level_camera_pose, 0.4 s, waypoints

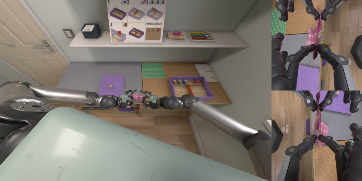R 61 619 296, -57 72 39, -1 -48 88, 0, tips 0 -7 146, 23 78 145, 0 10 147, -23 77 145. L -24 617 302, 56 73 39, 0 47 -88, 0, tips 0 8 145, 23 -77 145, 0 -9 147, -23 -78 145. Base. Head 19 57. Camera 798, 0 84 54, 100 0 0
R515655324443572539499452588000t500500500i500500500m500500500r500500500 L494654326556573539500547412000t500500500i500500500m500500500r500500500 B500500500 E500500

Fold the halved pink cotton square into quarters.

R515655324443572538499452588000t500512494m500481491r500501500 Lt500488494m500519491
